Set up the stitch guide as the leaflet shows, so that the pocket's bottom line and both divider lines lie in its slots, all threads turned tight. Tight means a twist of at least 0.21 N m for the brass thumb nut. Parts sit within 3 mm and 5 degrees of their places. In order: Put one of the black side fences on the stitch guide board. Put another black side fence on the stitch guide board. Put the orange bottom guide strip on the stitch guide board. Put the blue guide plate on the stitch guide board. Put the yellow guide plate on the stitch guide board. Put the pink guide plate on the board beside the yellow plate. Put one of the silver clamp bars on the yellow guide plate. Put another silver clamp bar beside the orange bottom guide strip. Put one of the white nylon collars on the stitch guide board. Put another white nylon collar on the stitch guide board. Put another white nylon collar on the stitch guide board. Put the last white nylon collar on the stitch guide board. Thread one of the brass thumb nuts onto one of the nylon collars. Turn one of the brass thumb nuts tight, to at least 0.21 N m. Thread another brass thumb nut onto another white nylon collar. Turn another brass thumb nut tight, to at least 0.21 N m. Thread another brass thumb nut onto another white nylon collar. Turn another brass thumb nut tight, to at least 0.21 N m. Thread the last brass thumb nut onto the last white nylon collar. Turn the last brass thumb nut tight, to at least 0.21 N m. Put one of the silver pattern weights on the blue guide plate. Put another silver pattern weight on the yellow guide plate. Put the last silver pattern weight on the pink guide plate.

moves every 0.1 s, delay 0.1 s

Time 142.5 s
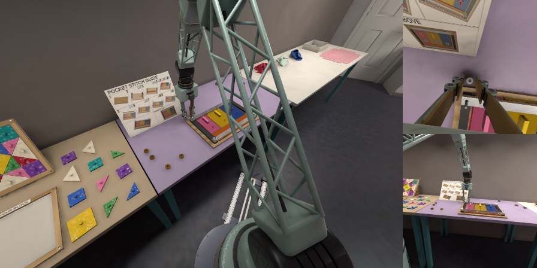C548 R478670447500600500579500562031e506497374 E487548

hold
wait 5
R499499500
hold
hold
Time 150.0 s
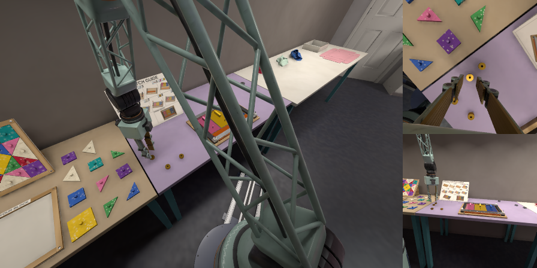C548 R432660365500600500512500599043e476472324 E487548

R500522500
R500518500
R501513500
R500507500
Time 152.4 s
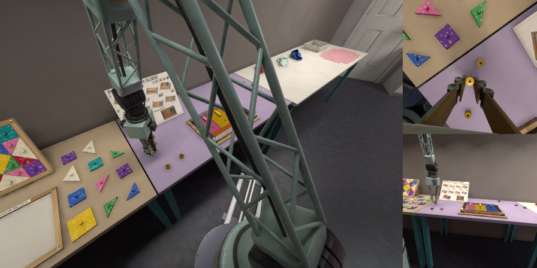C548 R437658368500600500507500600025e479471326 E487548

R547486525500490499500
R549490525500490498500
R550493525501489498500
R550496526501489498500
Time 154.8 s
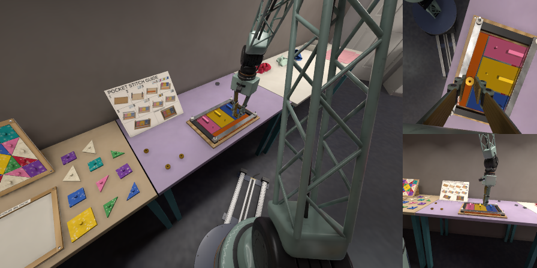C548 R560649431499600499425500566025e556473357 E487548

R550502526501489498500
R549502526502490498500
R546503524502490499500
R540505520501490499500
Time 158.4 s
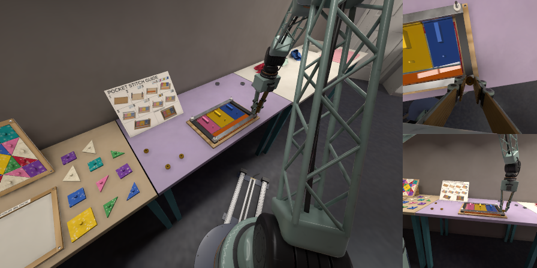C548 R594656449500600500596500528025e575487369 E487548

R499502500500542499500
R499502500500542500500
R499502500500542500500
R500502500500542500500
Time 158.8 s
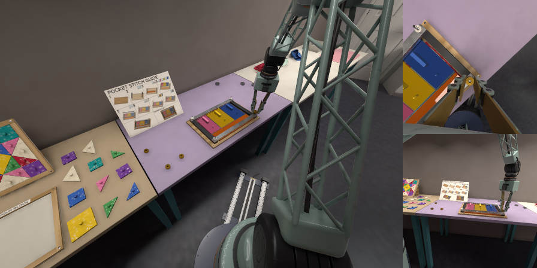C548 R594656449500600500595500467025e575487369 E487548

R500502500500541500500
R500502500500542500500
R499502500500542500500
R499502500500542500500
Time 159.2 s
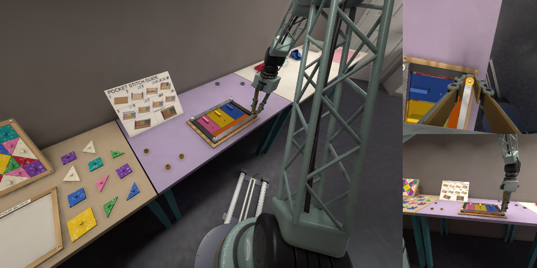C548 R594656449500600500559500419025e575487369 E487548

R499502500500542500500
R500501500500541500500
R500501500500541500500
R500501500500542500500
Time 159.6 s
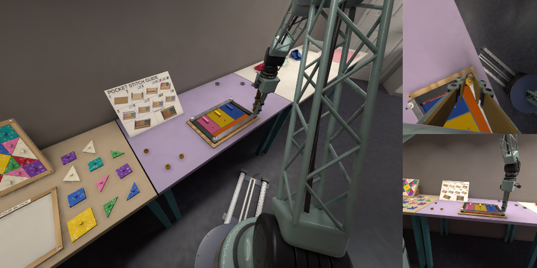C548 R594656449500600500503500400025e575487369 E487548

R499501500500542500500
R499501500500541500500
R499501500500541500500
R500501500500541500500
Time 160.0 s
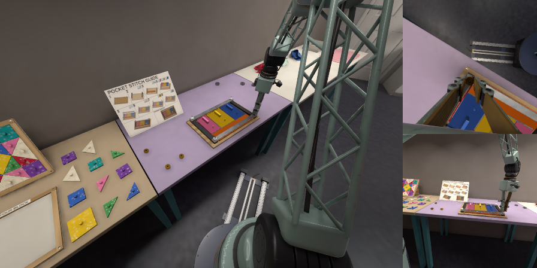C548 R594656449500600500445500416025e575487369 E487548

R500501500500541500500
R500501500500541500500
R499501500500541499500
R499501500500541499500
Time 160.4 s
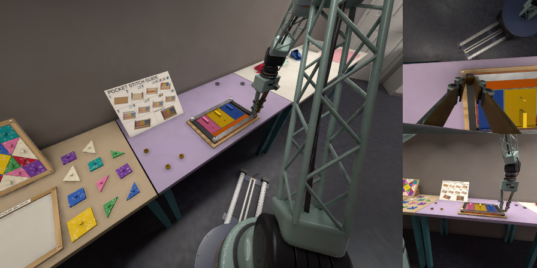C548 R594656449500600500408500462025e575487370 E487548

R499501500500529500500
R500501500500513500500
hold
hold
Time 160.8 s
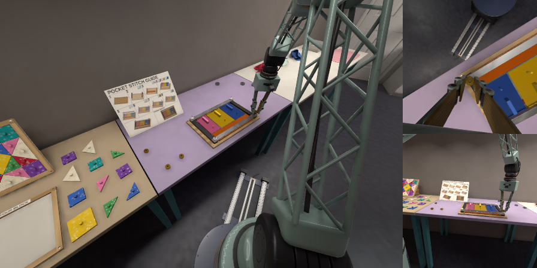C548 R594656449500600499400500503025e575487370 E487548

R500501500500499500510
R500501500500499500509
hold
hold
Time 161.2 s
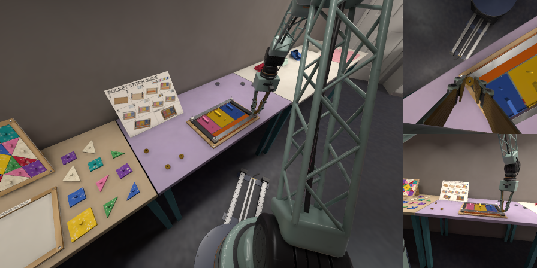C548 R594656449500600499400500503028e575487370 E487548

hold
R500500500500494500500
R500501500500487500500
R500501500500476500500
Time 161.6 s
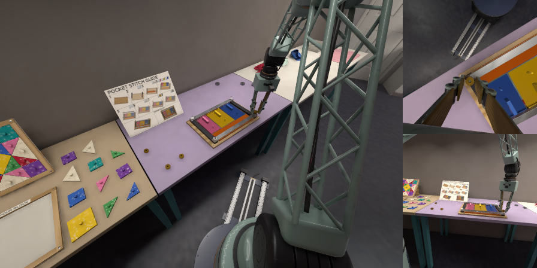C548 R594657449500600499400500499034e575487370 E487548

R500501500500465500500
R500500500500459500500
R500500501500458500500
R500500501500458501500
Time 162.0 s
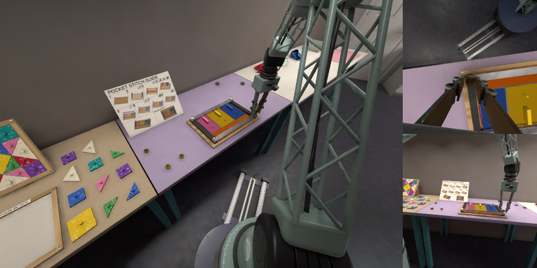C548 R594657449501600500411500455034e575487370 E487548

R500500500500458501500
R500500500500459500500
R499500500500459500500
R500500500500458500500
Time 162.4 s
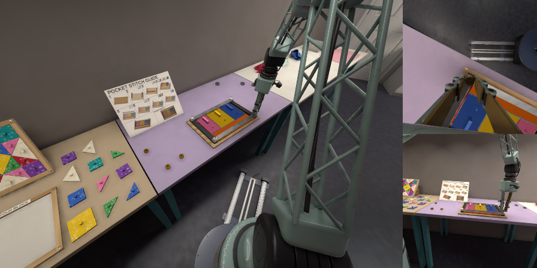C548 R594657449500600500453500412034e575487370 E487548

R501500500500458500500
R500500500500458500500
R500500500500459500500
R500500500500459500500
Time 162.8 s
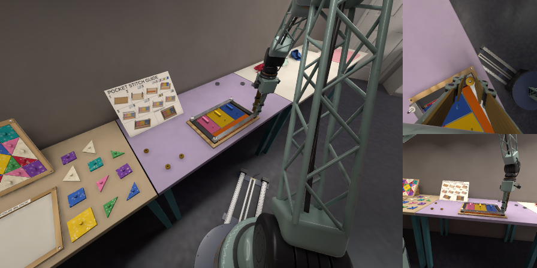C548 R594657449500600500512500401034e575487370 E487548

R500500500500458500500
R500500500500458500500
R500500500500459500500
R500500500500459500500
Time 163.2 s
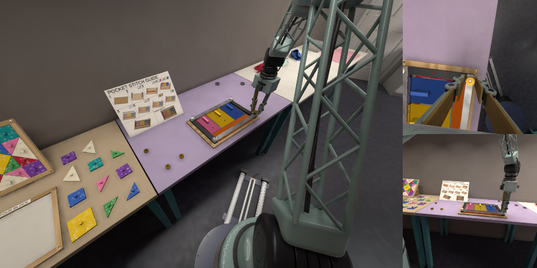C548 R594657449500600500567500426034e575487370 E487548

R500500500499458500500
R500500500499458500500
R500500500500458500500
R500500500500458501500
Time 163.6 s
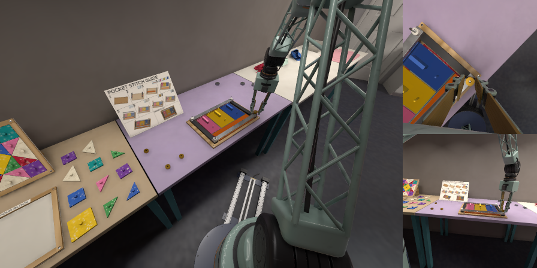C548 R594657449500600500597500477034e575487370 E487548

R500500500500459500500
R500500500500459500500
R499500499500458500500
R500500500500458500500
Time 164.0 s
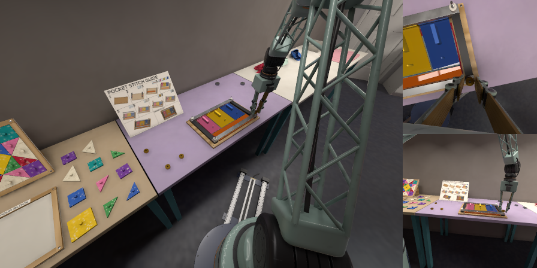C548 R594657449500600500593500537034e575487370 E487548

R500500500500458500500
R500500500500459500500
R500500500500459500500
R500500500500458500500
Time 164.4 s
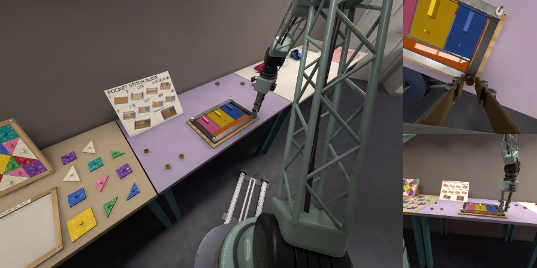C548 R594657449500600500554500584034e575487370 E487548

R500500500500458500500
R500500500500458500500
R500500500500458500500
R500500500500459500500
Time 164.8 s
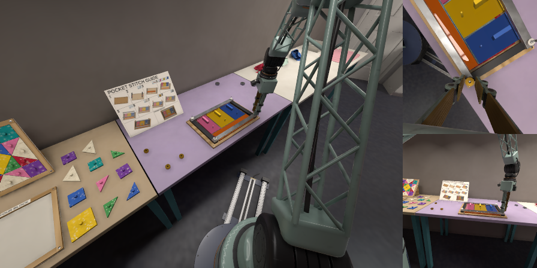C548 R593657449500600500496500600034e575487370 E487548

R500500500500459500500
R500500500500459500485
R500500500500470500500
hold
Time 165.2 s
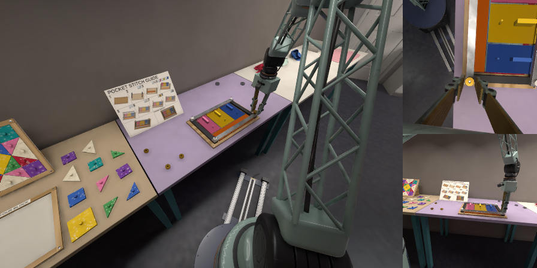C548 R593657449500600500440500580034e575487370 E487548

R500500501500498500500
hold
R500500501500512500500
R500500501500529500490
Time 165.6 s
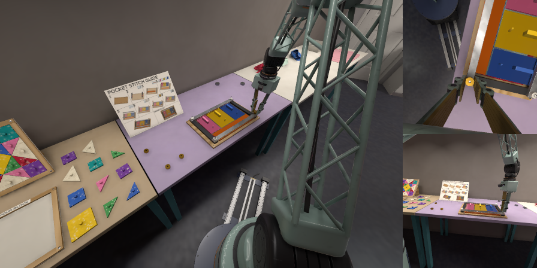C548 R594657449501600500431501572025e575487370 E487548

R500500501500540500500
R500500501500543500500
R500500501500543500500
R500500501500544500500
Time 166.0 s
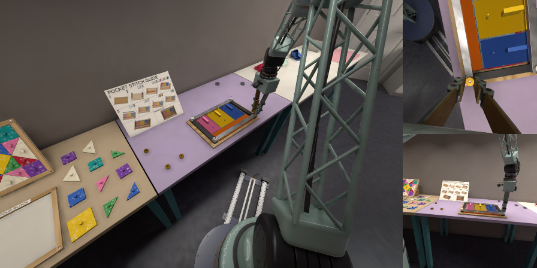C548 R594657449500600500473501596025e575487370 E487548

R500500500500544500500
R500500500500544500500
R500500500500543500500
R500500500500543500500
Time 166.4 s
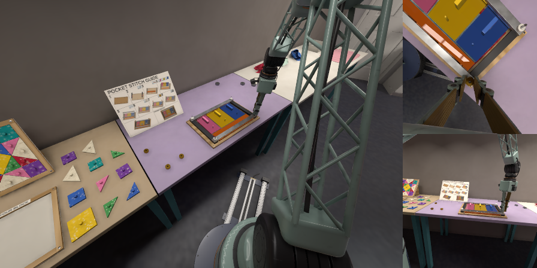C548 R594657449500600500535500594025e575487370 E487548

R500500500500543500500
R500500500500542500500
R500500500500541500500
R500500500500541500500
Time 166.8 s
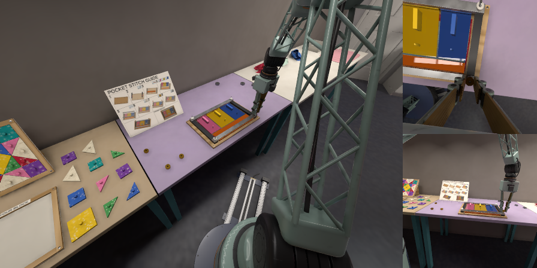C548 R594657449500600500583500555025e575487370 E487548

R500500500500541500500
R500499500500541500500
R500499500500541500500
R499499500500542500500
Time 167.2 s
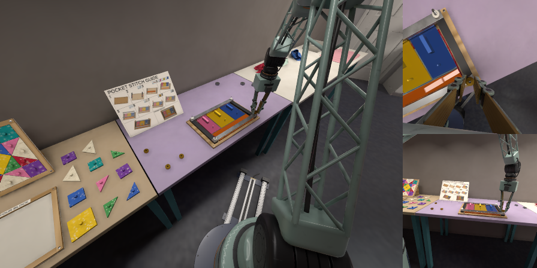C548 R594657449500600500600500499025e576487370 E487548

R499499500500541500500
R499499500500541500500
R499499500500541500500
R499499500500541500500
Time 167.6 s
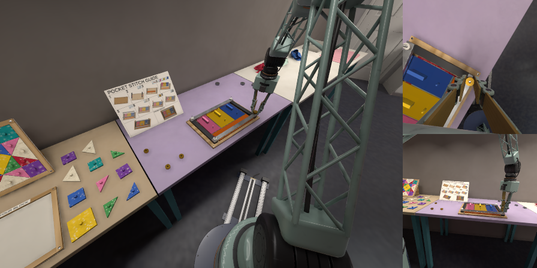C548 R594657449500600500581500442025e576487370 E487548

R499499500500541500500
R499499500500541500500
R499499500500542500500
R499499500499542500500
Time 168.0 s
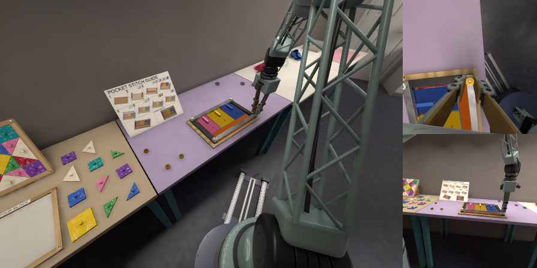C548 R594657449500600500534500406025e576487369 E487548

R499499500499541500500
R499499500500541500500
R499499500500541500500
R499499501500541500500
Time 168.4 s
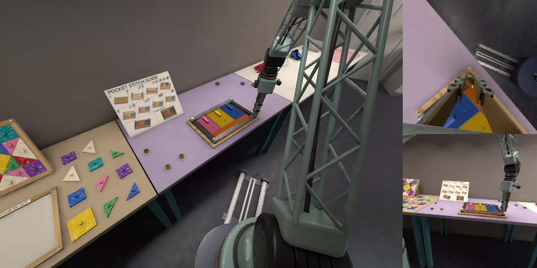C548 R594657449500600500474500403025e575487370 E487548

R499499501500541500500
R499499501500541500500
R499499501500541500500
R499499501500541500500
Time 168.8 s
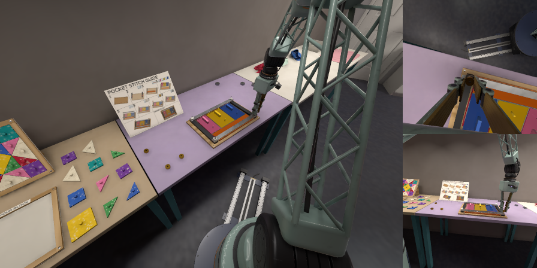C548 R594657449500600500424500435025e575487370 E487548

R499499501501541500500
R499499501501541500500
R499499501500531500500
R500499501500514500500
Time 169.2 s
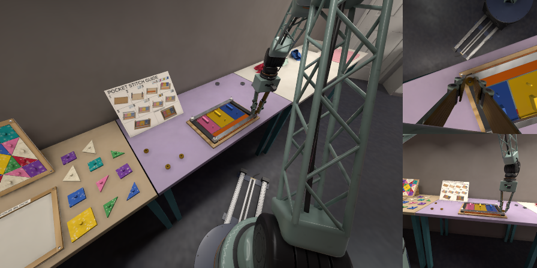C548 R594657449500600500401500490025e575487370 E487548

hold
hold
R499499501500500500510
R499499501500500500509
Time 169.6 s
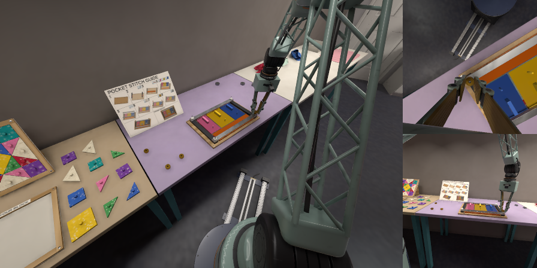C548 R594657449500600499400500502025e575487370 E487548

hold
hold
R500500500500498500500
R500501500500491500500
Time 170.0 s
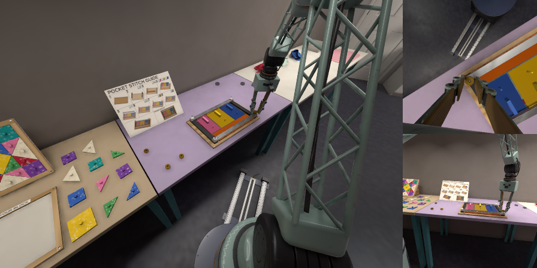C548 R593657449500600499400500502034e575487370 E487548

R500501500500482500500
R500501500500471500500
R500500500500463500500
R500500500500459500500
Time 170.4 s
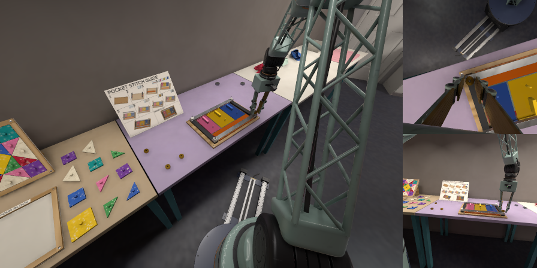C548 R593657449500600499404500471034e575487370 E487548

R500500500500458500500
R500500500500458501500
R501500500500458501500
R501500500500458500500
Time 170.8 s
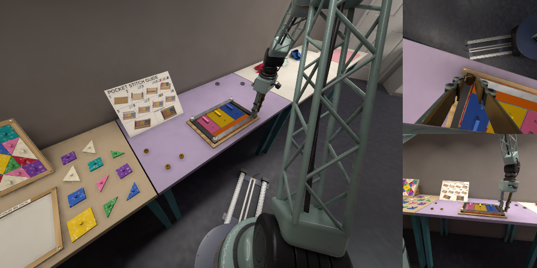C548 R593657449500600500438500421034e575487370 E487548

R500500500500459500500
R499500500500459500500
R500500500500458500500
R500500500500458500500
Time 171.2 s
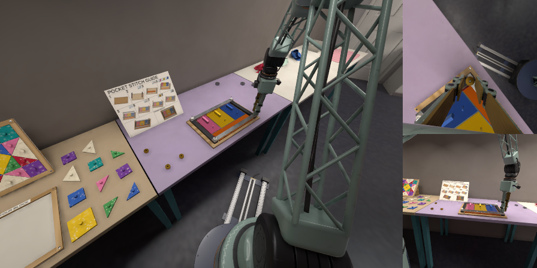C548 R593657449500600500495500400034e575487370 E487548

R500500500500458500500
R500500500500458500500
R500500500500458500500
R500500500500459500500
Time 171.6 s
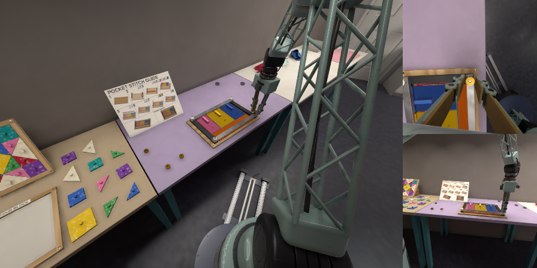C548 R594657449500600500554500416034e575487370 E487548

R500500500500459500500
R500500500500458500500
R500500500499458500500
R500500500499459500500
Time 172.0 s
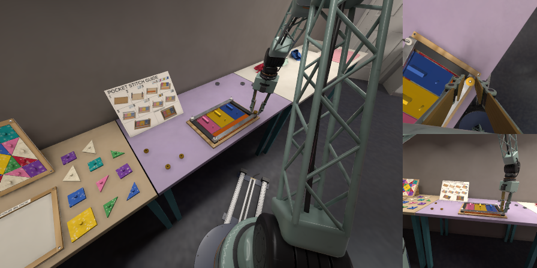C548 R594657449500600500592500461034e575487370 E487548

R500500500500459500500
R500500500500458501500
R500500500500458501500
R501500500500458500500
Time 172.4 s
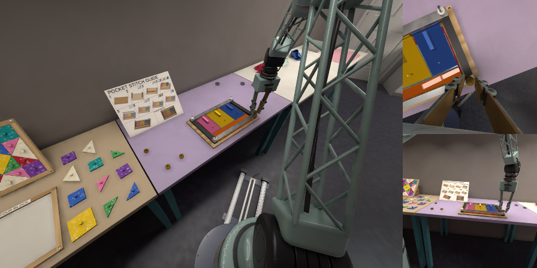C548 R593657449500600500598500522034e575487370 E487548

R500500499500459500500
R500500500500459500500
R500500500500458500500
R500500500500458500500
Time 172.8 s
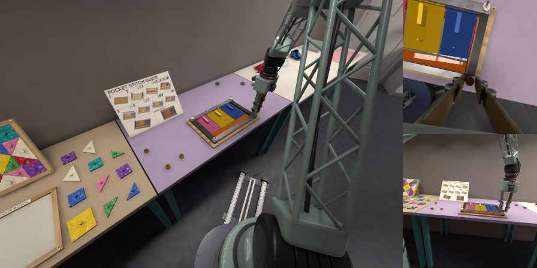C548 R594657449500600499568500573034e575487370 E487548

R500500500500458500500
R500500500500459500500
R500500500500458500500
R500500500500458500500
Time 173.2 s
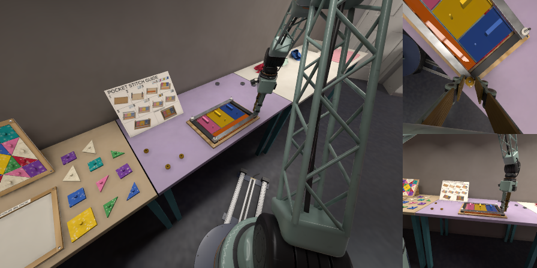C548 R594657449500600499513501599034e575487370 E487548

R500500500500458500500
R500500500500459500500
R500500500500459500500
R500500500500462500485
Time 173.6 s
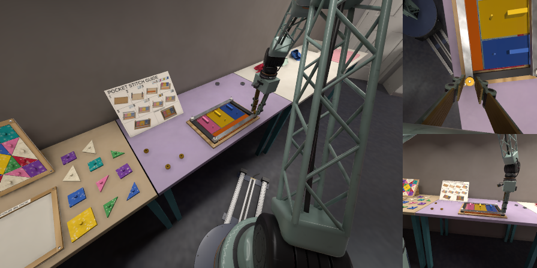C548 R594657449500600500454501589034e575487370 E487548

R500500500500477500500
R500500500500492500500
hold
hold
